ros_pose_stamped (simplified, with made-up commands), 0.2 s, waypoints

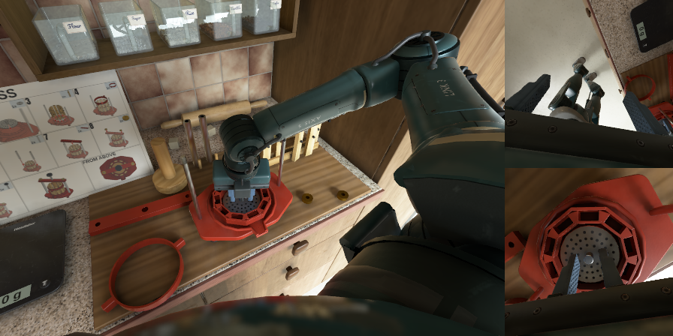R 386 -244 975, 19 -10 -98, -55 -83 -2, 30. L 282 281 1244, 0 0 -100, 65 -76 0, 110. Base. Head -38 45. Camera 94 -50 1412, 56 -44 -70, -61 -79 0
right_pose: {position: {x: 0.3860, y: -0.2443, z: 0.9751}, orientation: {x: 0.951, y: -0.288, z: 0.108, w: 0.021}}
right_gripper: {position: 0.0304}
left_pose: {position: {x: 0.2819, y: 0.2809, z: 1.2442}, orientation: {x: -0.939, y: -0.345, z: 0.000, w: 0.001}}
left_gripper: {position: 0.1100}
base: {forward: 0.0000, left: 0.0000, turn_left: 0.000}
head: {pan: -0.661, tilt: 0.779}

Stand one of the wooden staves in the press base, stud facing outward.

right_pose: {position: {x: 0.3868, y: -0.2456, z: 0.9936}, orientation: {x: 0.951, y: -0.287, z: 0.108, w: 0.021}}
